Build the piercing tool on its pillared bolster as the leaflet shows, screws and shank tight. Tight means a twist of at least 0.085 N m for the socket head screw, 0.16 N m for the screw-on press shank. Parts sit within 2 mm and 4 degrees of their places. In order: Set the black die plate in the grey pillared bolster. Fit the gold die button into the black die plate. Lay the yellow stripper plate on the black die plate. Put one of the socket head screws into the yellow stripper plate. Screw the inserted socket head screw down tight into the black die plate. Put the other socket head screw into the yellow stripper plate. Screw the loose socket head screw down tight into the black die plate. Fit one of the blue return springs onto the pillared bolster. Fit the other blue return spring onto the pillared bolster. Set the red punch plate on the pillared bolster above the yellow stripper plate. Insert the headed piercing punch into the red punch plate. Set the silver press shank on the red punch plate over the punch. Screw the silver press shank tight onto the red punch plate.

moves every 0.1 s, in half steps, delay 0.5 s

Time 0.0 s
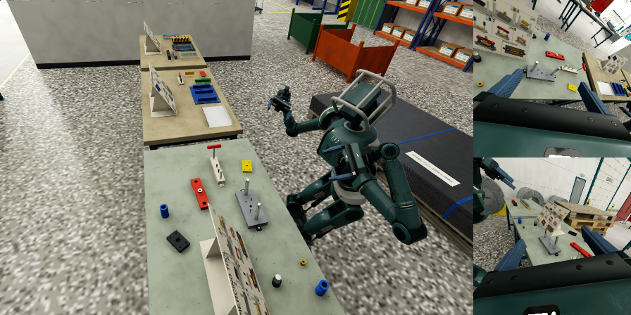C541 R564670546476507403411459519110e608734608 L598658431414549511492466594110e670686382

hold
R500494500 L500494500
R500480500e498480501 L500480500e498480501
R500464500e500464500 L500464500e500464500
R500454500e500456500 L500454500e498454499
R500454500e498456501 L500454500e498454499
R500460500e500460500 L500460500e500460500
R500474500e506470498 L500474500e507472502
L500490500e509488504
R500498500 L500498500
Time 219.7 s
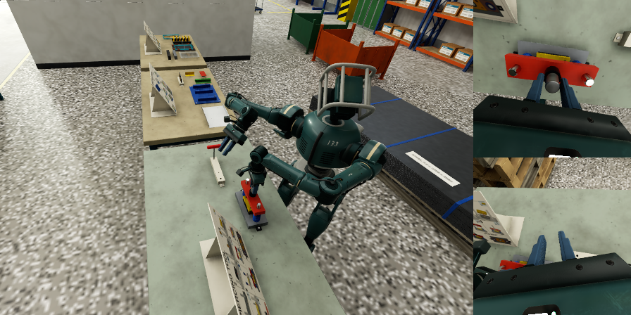C541 R492683472447575460439499579026e503664563 L533718447499600500457500590032e597671410

L501500502500394500500
L500500500502392499500
L499500498502400499500
L499500498500438500500
hold
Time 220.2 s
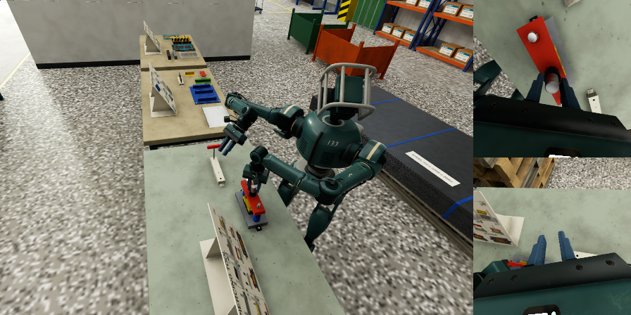C541 R492683472447575460439499579026e503664563 L533718447499600500402499520032e597671409

hold
L500500500500500500468
hold
hold
hold
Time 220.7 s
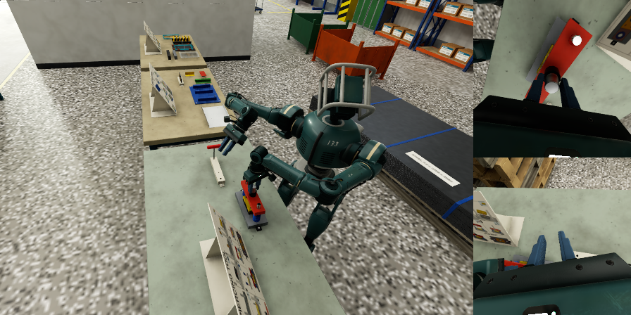C541 R492683472447575460439499579026e503664563 L533718447499600500422499437032e597671409

hold
hold
L500500500500546500500
L500500500500592500500
L500500500500606500500
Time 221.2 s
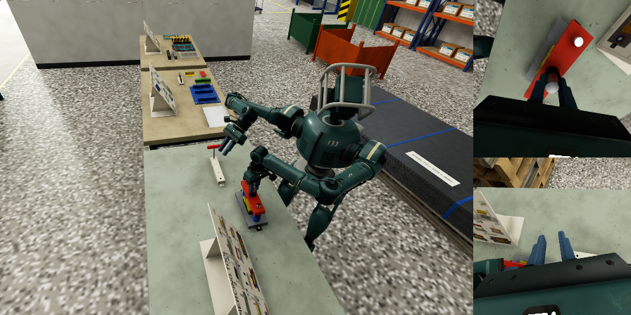C541 R493683472447575460439499579026e503664563 L533718447499600500423499437025e597671409

L500500500498606501500
L500500500498608501500
L500500500498608501500
L500500500498608501500
L500500500498606501500
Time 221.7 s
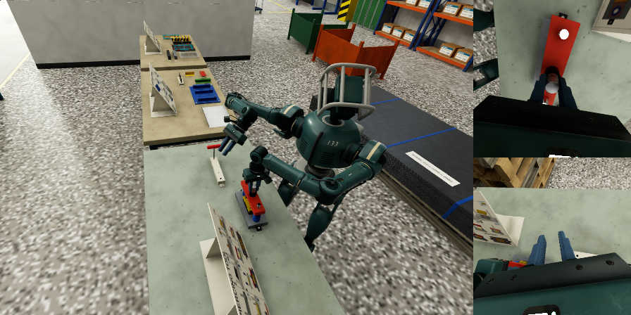C541 R492683472447575460439499579026e503664563 L533718447499600500401500485024e597670409

L500500500498606501500e500508500
L500500500499608502500
L500500500499608502500
L500500500501608502500
L500500500500608500500
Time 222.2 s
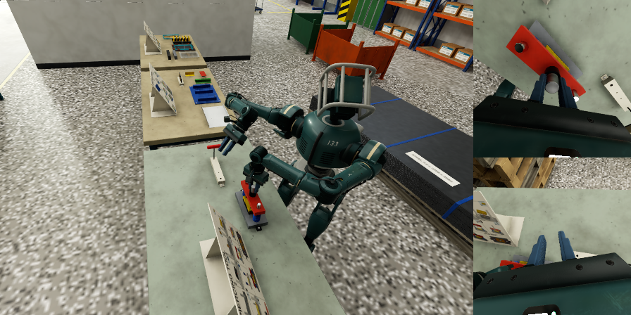C541 R492683472447575460439499579026e503664563 L533718447500600500436500577024e597670410

L500500500501608502500
L500500500501608502500
L500500500501608502500
L500500500501608502500
L500500500501606502500
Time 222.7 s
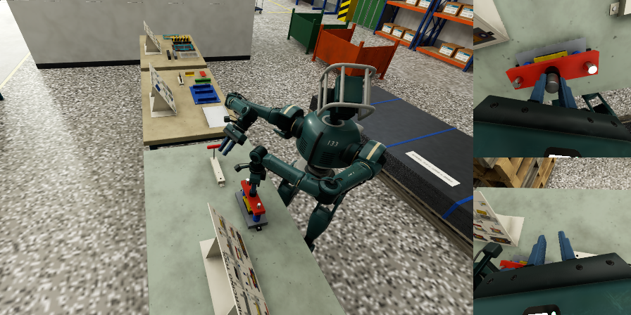C541 R492683472447575460439499579026e503664563 L533718447500600500522500597024e597671410

L499500498501606502500
L499500498501606502500
L499500498501608502500
L499500498500608500500
L499500498500608500500
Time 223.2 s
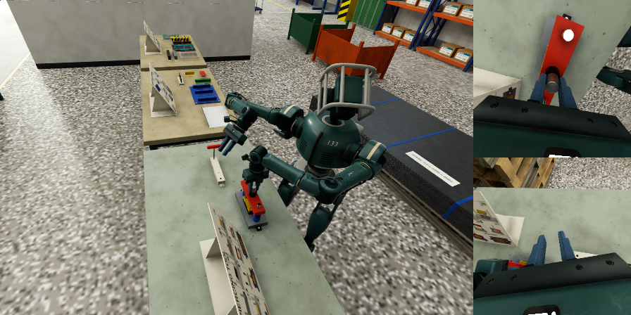C541 R492683472447575460439499579026e503664563 L533718447500600500598500522024e597670410

L500500500500608500500
L500500500500606500500
L500500500500606500500
L500500500500608500500
L500500500500600500510
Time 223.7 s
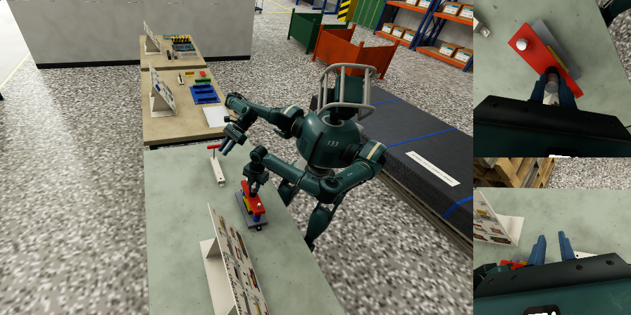C541 R493683472447575460439499579026e503664563 L533718447500600500577500436024e597669410

L500500500500562500508
L500500500500522500500
hold
L500500500500492500500e500506500
L500500500500454500500e500508500
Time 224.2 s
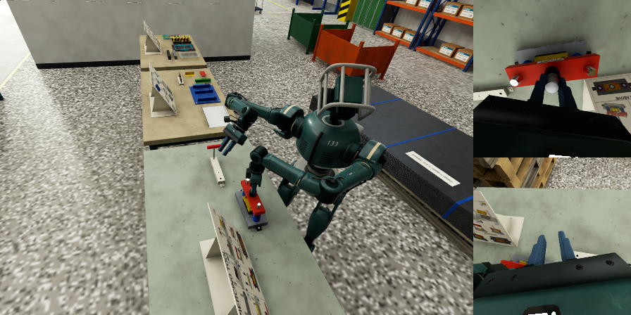C541 R493683472447575460439499579026e503664563 L533718447500600500486500401024e597669409

L500500500500416500500
L500500500500400500500
L500500500500396500500
L500500500502396499500
L500500500502396499500
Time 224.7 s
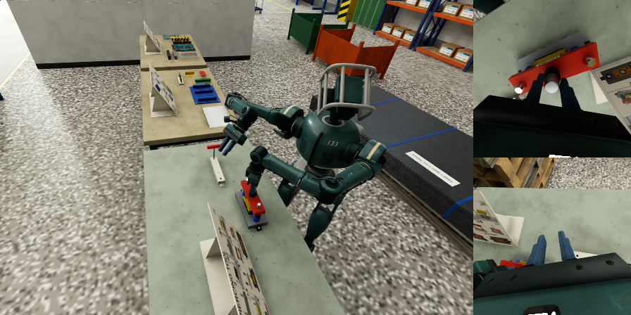C541 R492684472447575460439499579026e503664563 L533718447499600500482500402032e597670409

L500500500500394500500
L500500500500396500500
L500500500500396500500
L500500500500396500500
L500500500500396500500
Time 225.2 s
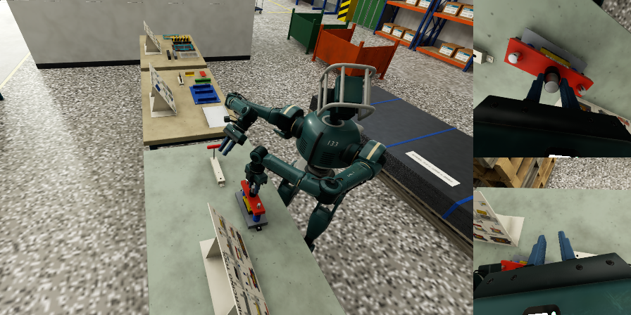C541 R492683472447575460439499579026e503664563 L533718447500600500572500430032e597670409

L500500500500396500500
L500500500500396500500
L500500500500394500500
L500500500500396500500
L498500501500396500500e500510500
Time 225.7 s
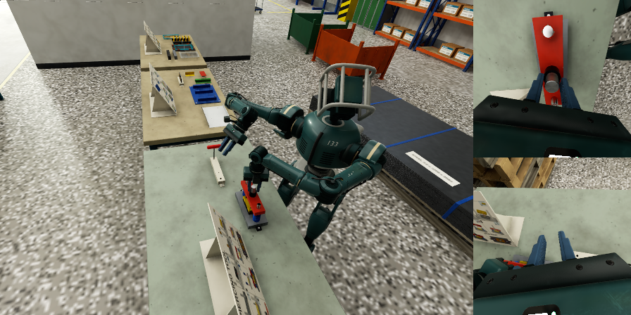C541 R493683472447575460439499579026e503664563 L533718447500600500599500512032e597670410

L498500501501396502500
L500500500500396500500
L502500499500396500500
L500500500500402500500
L500500500500440500500
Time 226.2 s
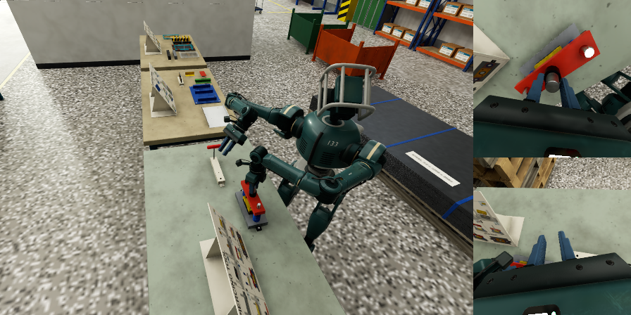C541 R493683472447575460439499579026e503664563 L533718447500600500544500590032e597669410

L500500500500480500500
hold
L500500500500500500468
hold
hold
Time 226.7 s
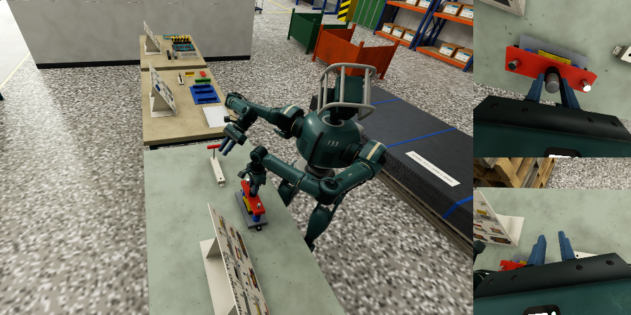C541 R493683472447575460439499579026e503664563 L533718447500600500453500588032e597671410

hold
hold
hold
L500500500500542500500
L500500500500584500500
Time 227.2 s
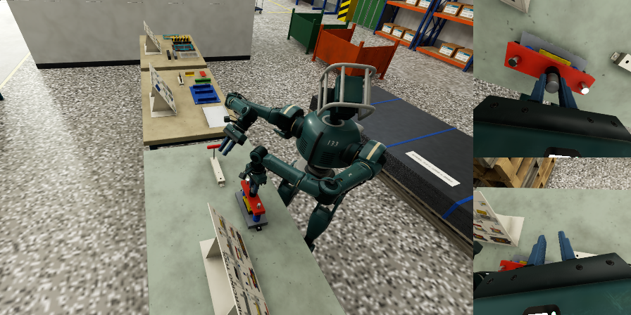C541 R492683472447575460439499579026e503664563 L533718447500600500451500587025e597671410

L500500500500598500500
L500500500500596500500
L500500500500598500500
L500500500500598500500
L500500500500598500500
L500500500500598500500
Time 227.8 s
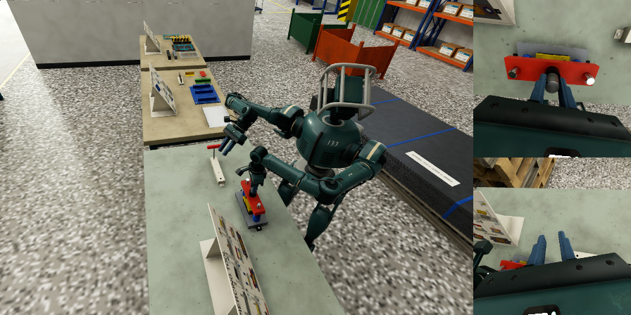C541 R492683472447575460439499579026e503664563 L533718447499600500499500600024e597671410

L500500500500598500500
L500500500500592500500
L500500500500556500500
L500500500500520500500
hold
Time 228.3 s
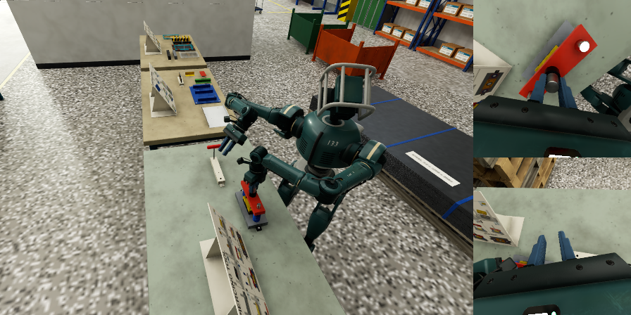C541 R492683472447575460439499579026e503664563 L533718447500600500574500568024e597670410

hold
L500500500500530500500
L500500500500560500500
L500500500500570500500
L500500500500572500500
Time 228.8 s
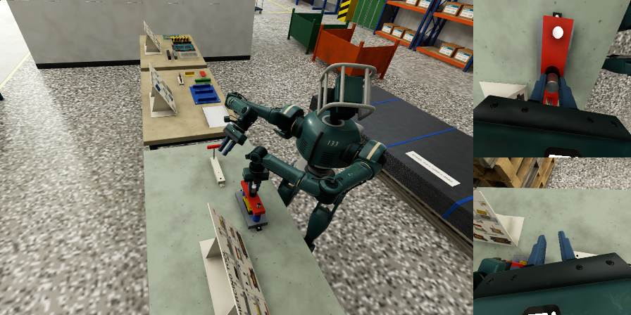C541 R493683472447575460439499579026e503664563 L533718447500600500598500520024e597670410

L500500500501574502500
L500500500501574502500
L500500500501572502500
L500500500501572502500
L500500500501572502500
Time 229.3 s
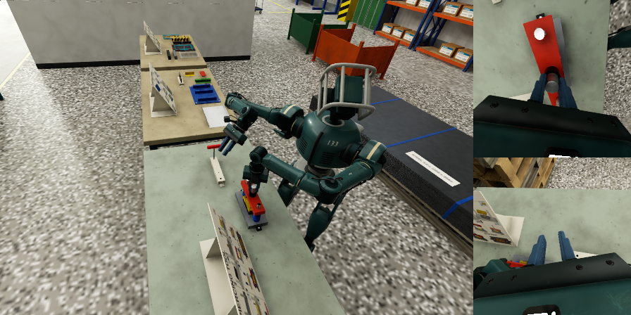C541 R493683472447575460439499579026e503664563 L533718447500600500598500478024e597670410

L500500500501574502500
L500500500501574502500
L500500500501570502500
L500500500500500500500
hold
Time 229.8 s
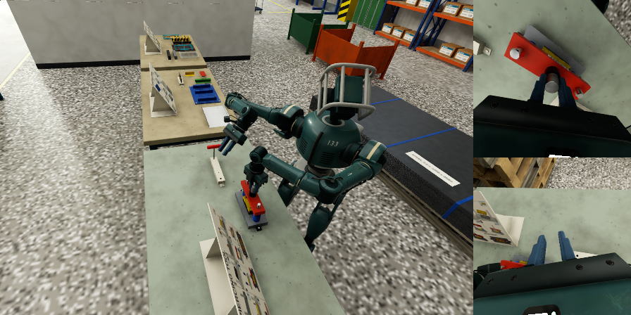C541 R492683472447575460439499579026e503664563 L533718447500600500555500417024e597669410

hold
hold
hold
hold
L500500500500506500500
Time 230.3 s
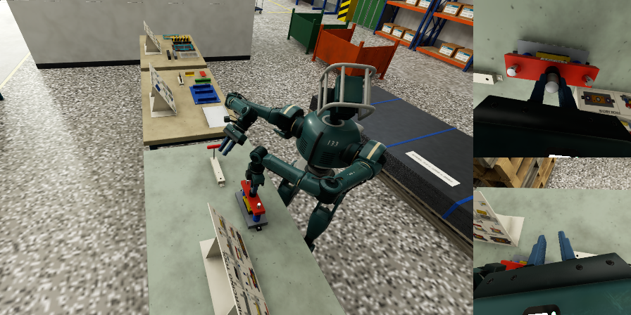C541 R492683472447575460439499579026e503664563 L533718447500600500529500404024e597669410

L500500500500512500500
L500500500500512500500
hold
hold
L500500500500502500512
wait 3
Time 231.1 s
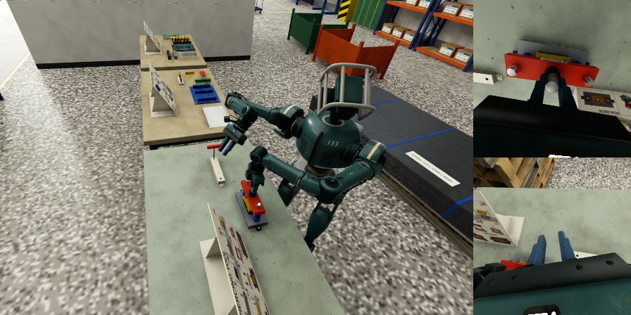C541 R493683472447575460439499579026e503664563 L533718447500600500525500403024e597669410

L500496500
L500472500
L502442501
L515418502500500506500
L532410501499500513500
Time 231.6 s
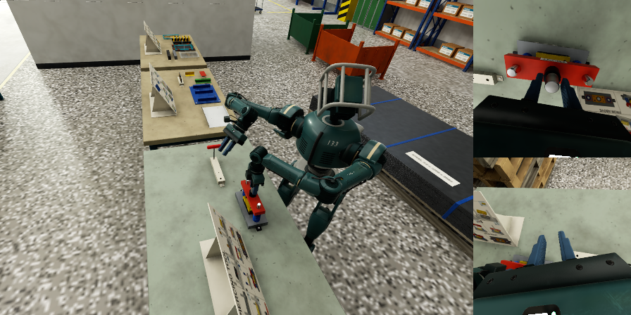C541 R492683472447575460439499579026e503664563 L533718447500600500524500403036e597669410

L558424500498500521500
L580444504498500530500
L593462504499500534500
L591472505499500534500
L576480503500500529500
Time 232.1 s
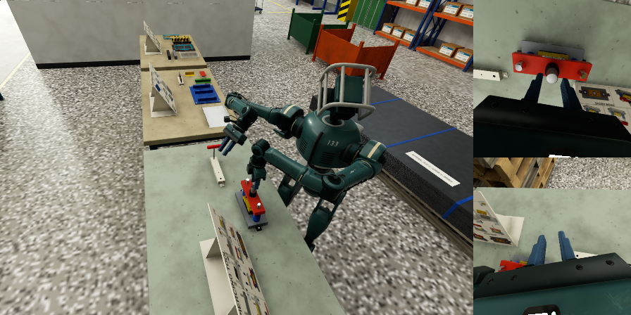C541 R492684472447575460439499579026e503664563 L534707448498600500523501403036e598663409

L553486503500500521500
L526494503
L508500500501500502500
hold
hold
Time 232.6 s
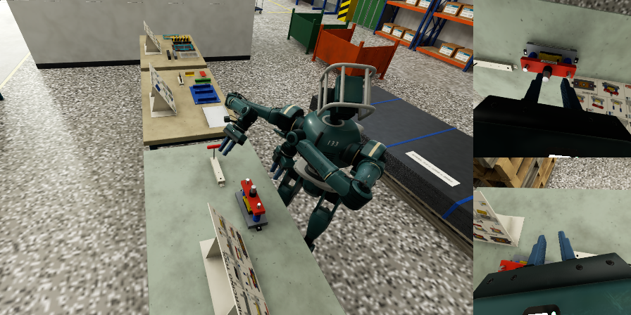C541 R493683472447575460439499579026e503664563 L557691449467595498522505403036e619657391

hold
hold
hold
hold
hold
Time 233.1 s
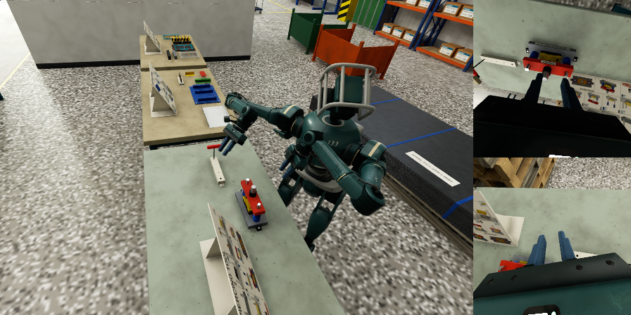C541 R492683472447575460439499579026e503664563 L562690449461592498522507403036e623657389

hold
hold
hold
hold
hold
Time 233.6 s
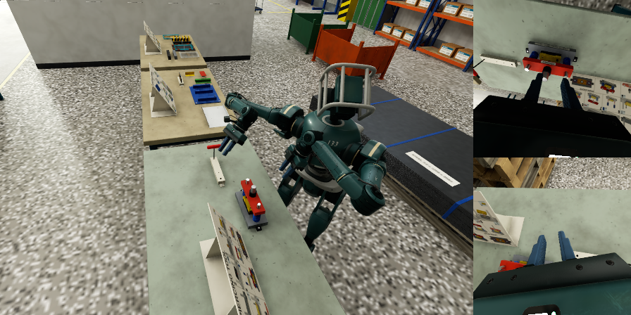C541 R493683472447575460439499579026e503664563 L562690449461592498522507403036e622657389

hold
hold
hold
hold
hold
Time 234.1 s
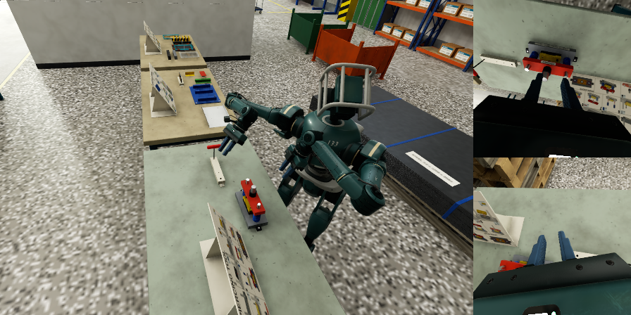C541 R493683472447575460439499579026e503664563 L562690449461592498522507403036e622657389

done
